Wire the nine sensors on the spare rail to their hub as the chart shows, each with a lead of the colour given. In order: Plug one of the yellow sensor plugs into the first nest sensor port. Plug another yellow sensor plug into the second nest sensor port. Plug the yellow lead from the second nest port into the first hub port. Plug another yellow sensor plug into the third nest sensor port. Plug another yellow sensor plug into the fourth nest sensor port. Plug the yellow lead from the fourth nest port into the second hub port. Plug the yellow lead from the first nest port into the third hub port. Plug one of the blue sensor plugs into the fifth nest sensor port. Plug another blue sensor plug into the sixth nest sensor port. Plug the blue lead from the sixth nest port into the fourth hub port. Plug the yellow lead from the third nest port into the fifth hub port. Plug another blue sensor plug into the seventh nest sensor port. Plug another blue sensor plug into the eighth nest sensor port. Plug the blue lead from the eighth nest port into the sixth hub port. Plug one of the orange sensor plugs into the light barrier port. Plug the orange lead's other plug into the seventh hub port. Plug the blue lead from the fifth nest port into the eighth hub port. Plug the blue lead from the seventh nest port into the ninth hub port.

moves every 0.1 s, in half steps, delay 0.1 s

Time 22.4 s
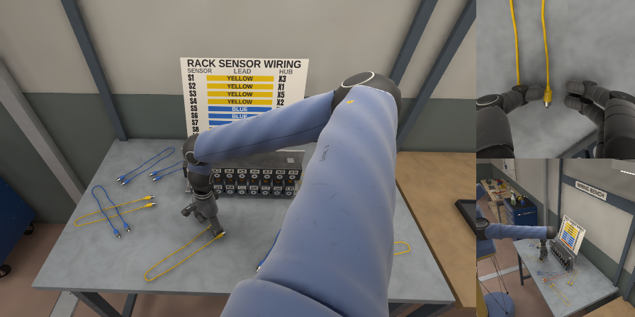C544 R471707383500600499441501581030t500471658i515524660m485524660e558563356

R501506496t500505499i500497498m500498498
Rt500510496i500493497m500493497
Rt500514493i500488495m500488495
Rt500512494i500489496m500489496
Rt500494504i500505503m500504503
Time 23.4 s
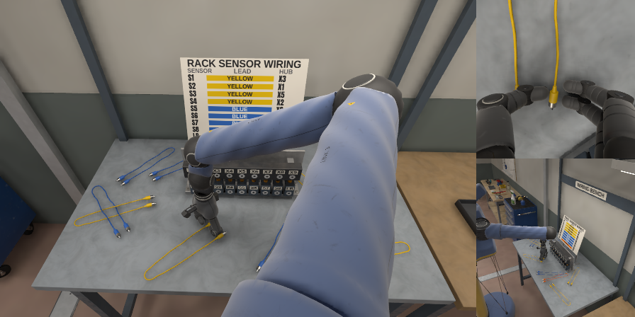C544 R471707383500600500441500581021t500478659i515521660m485521660e558564356

Rt500505500i500495500m500495500
Rt500503500i500495500m500495500
Rt500497500m500501500
Ri500495500
Rt500502498i500498499m500497499
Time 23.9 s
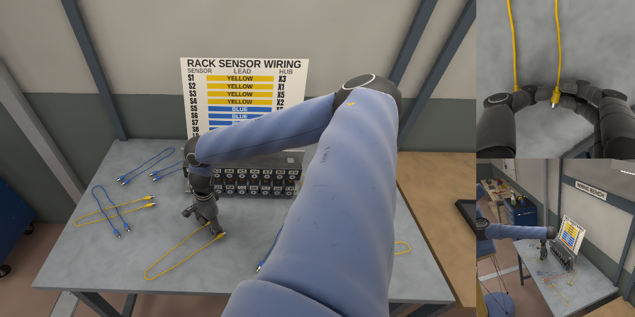C544 R471708384500600500441500581010t500483658i515514660m485517659e558564356

Rt500509496i500494497m500492497
Rt500514493i500491495m500488495
Rt500514493m500489495
Ri500490495m500489495
hold
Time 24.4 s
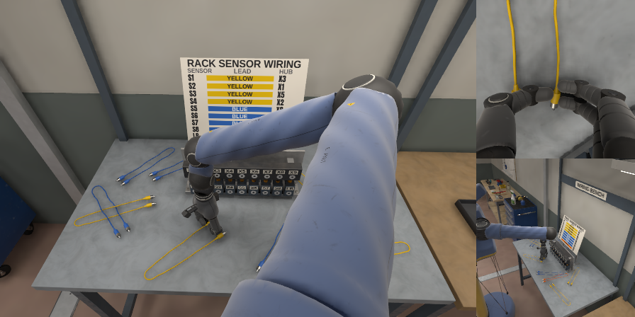C544 R471708383500600500441500581005t500485657i515512659m485515659e558564356

Rm500488495
R500488498
R500470498
R498444499e506464499
R495426497500496500500
R484428502498478500500
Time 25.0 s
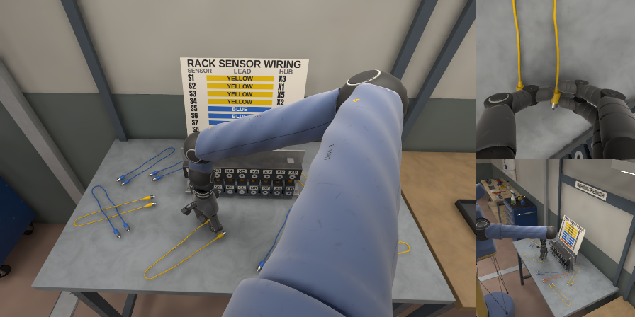C544 R471702383500600500441500581005t500485657i515512659m485515659e559560355

R473446509498454500500
R462468511496438501500e467470516
R458486514497432503500e454474522
R458496514496430501500
R456494515497430503500
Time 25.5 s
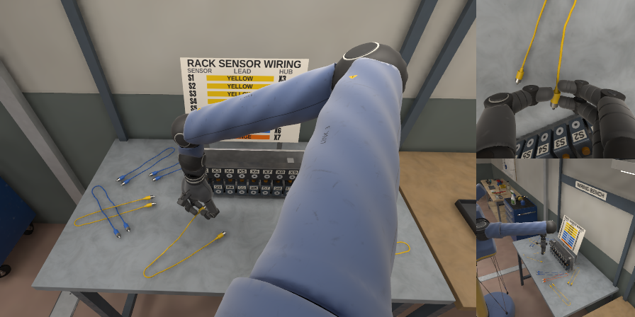C544 R464691386499600498413500550005t500485657i515512659m485515659e553550358

R461506524497436503500
R469514543498444500500e442500522
R478524553498462500500e443508520
R487528557500482500500e461518516
R498526550502494500500e474524511
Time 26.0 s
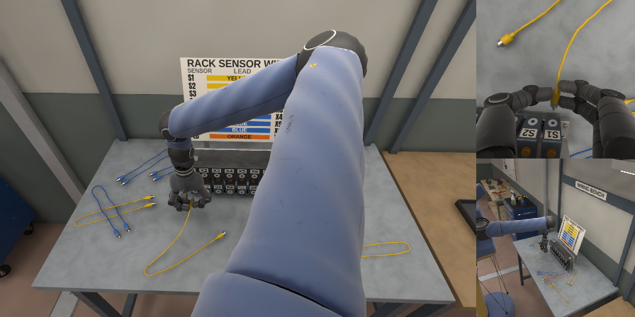C544 R455694395500600494400500498005t500485657i515512659m485515659e539548364

R501520539e479520507
R501514520
hold
R498496499
hold
